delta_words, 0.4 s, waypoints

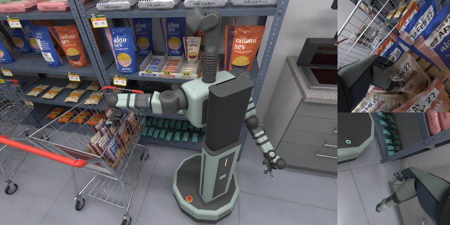R 589 1183 673, 20 97 -12, -12 15 98, 81, tips 13 -10 103, 18 89 104, 3 90 105, -11 90 102. L -507 981 965, -5 100 4, 94 6 -32, 38, tips 12 -14 105, 18 -64 105, 3 -65 105, -10 -65 102. Base. Camera 1631, -5 67 74, 100 8 0

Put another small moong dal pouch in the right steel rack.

R right 0 tipaway 0 L right 1 down 22 away 1 tipleft 1 open 1t500500500i500500500m500500500r500500500 B500500500
